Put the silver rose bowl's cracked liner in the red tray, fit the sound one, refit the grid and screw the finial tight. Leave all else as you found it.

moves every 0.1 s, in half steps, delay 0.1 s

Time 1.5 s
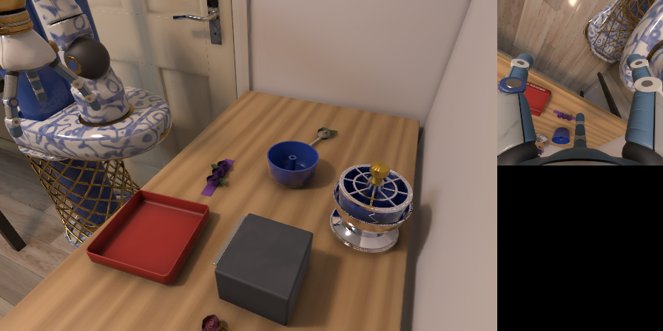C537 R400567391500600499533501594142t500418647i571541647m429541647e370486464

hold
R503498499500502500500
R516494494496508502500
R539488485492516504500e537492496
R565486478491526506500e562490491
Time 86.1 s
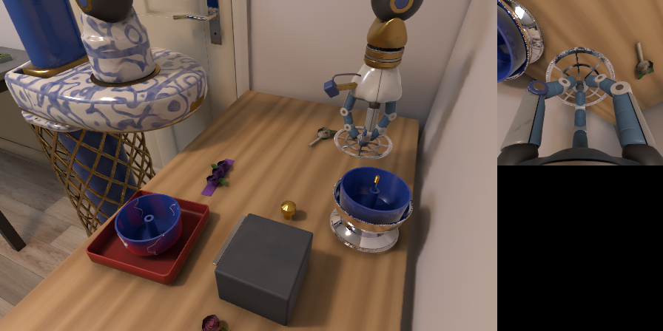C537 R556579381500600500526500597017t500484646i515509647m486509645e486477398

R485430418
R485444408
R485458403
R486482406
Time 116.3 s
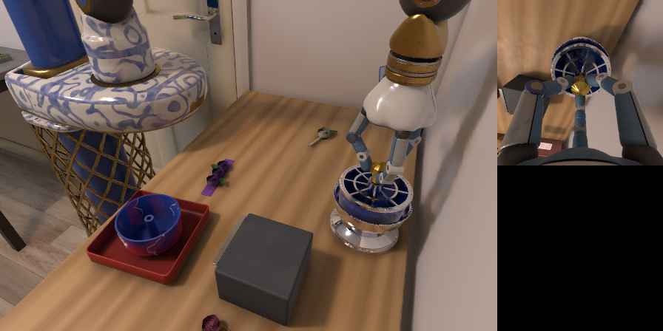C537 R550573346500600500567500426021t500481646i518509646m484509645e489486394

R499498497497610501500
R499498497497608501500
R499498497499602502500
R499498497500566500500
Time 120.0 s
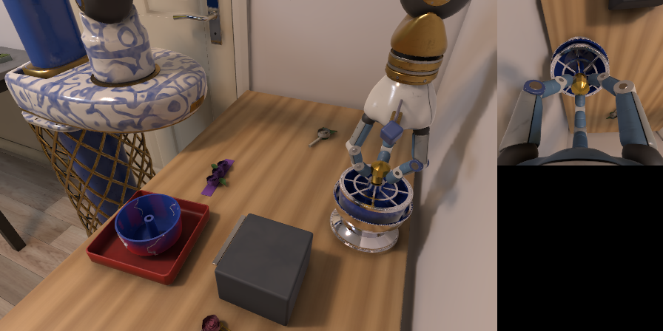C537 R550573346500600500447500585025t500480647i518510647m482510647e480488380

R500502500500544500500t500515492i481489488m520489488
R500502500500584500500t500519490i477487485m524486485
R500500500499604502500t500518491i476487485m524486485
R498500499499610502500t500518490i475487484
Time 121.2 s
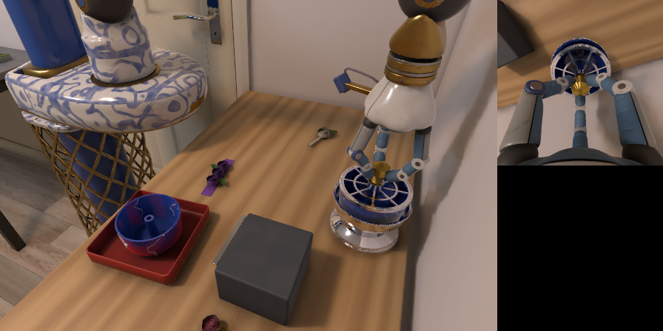C537 R550574346500600500600500495021t500482645i517509646m484510645e486485389

R499498497500610500500
R499498497500608500500
R499500497499608502500
R499500497499610502500i474489484m522485485
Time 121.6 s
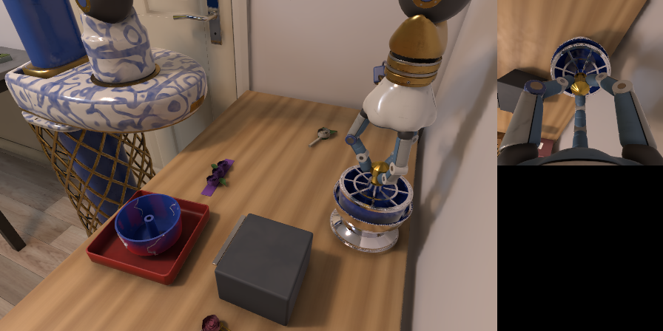C537 R550574346500600500574500432021t500481646i517508646m484509645e489486393

R499498497497610501500
R499498497498610499500
R499498497500610500500
R498498496500602500500
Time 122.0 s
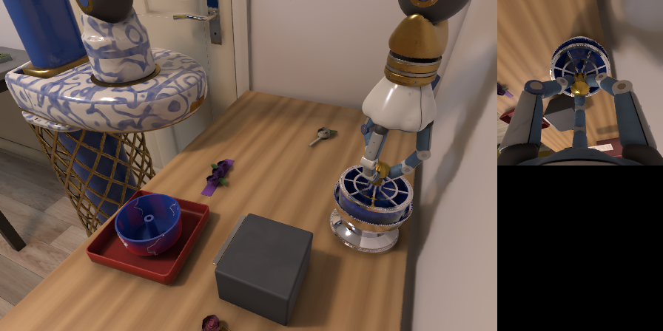C537 R550574347500600500503500400021t500481646i517508645m484509645e491486396

R498498496499564502500
hold
R499498497500504500500
hold
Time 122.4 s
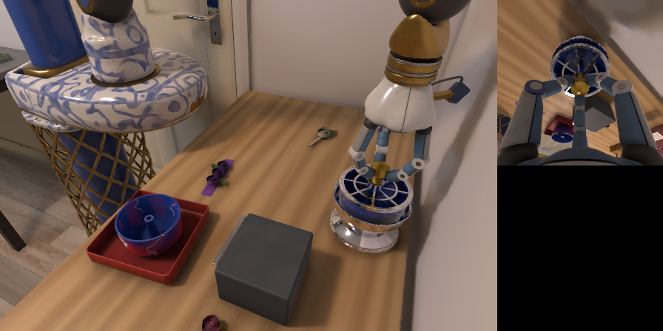C537 R550574347500600501474501403021t500481646i516508645m484508645e492486398

Rt500515493i481492490m518489490
R498496496t500505498i493497497m506496497
R498496496499492502500t500499500i501500500m500501500
R498496496500454500500t500499500i501501500m499501500
R498496499500414500500t500499500i502501500m499501500
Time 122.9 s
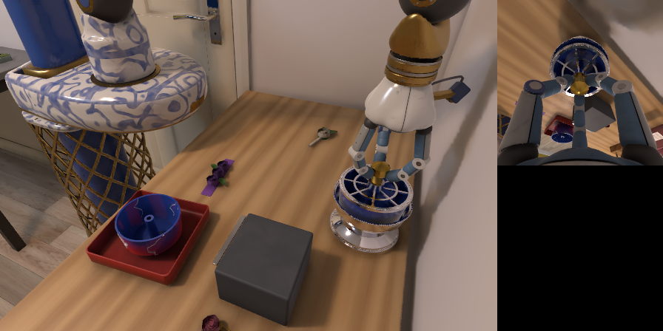C537 R550573346500600500479500402025t500478646i518509646m482509646e492486397

R498498499500394500500t500499499i502501499m498501499
R499500502500390500500t500498499i503501500m497502500
R500500500501390498500i503501500
R500500500501390498500i502501500
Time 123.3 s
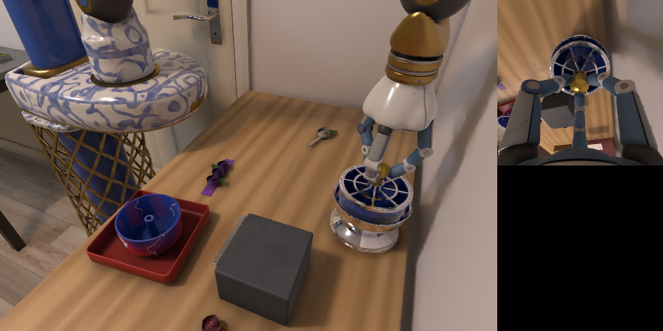C537 R550573346500600500552500414030t500476646i520511646m480510646e489485394

R500500500501392498500m498501500
R501500503500392500500t500499500i501502500m498502500
R501498503500392500500t500499501i501502501m498502501e495500489
R500498500500392500500
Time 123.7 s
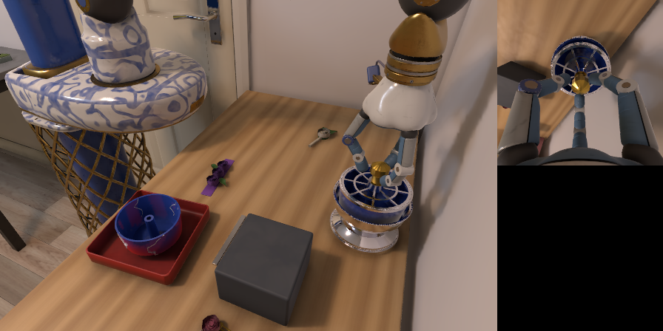C537 R550573346500600500599500486034t500474646i522512646m478512646e487485391

R500500500502390501500
R500500500502392501500
R502500501501392498500
R500500500501390498500
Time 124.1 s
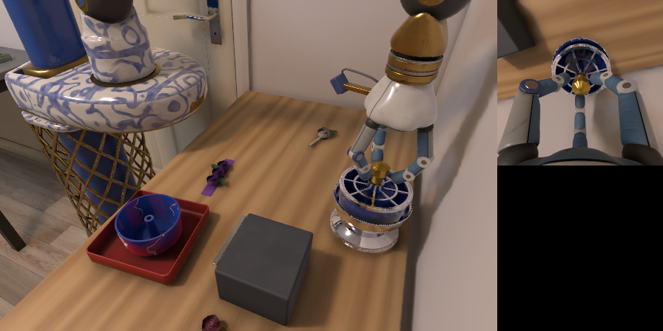C537 R550573346500600500585500552036t500474647i523513647m477513647e485485387

R499500502501390498500
R500500500500390500500
R500500500500390500500
R499500502501392498500
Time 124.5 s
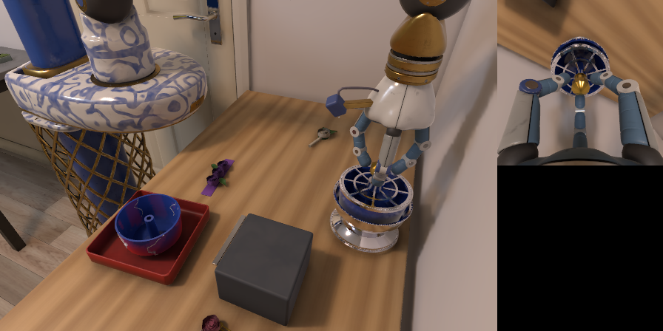C537 R550573346500600500522500597036t500474647i523513647m477513647e482486384

R499500502501392498500
R500498500501398498500
R502498501500434500500
hold
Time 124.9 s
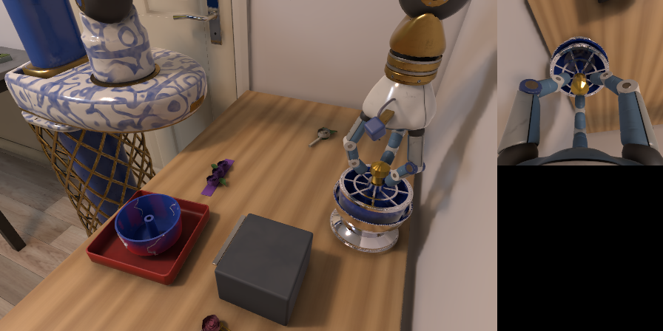C537 R550573346500600500451500587036t500474647i523513647m477513647e480487381

R500500500500496500500
hold
hold
Rt500503500i497499500m503499500
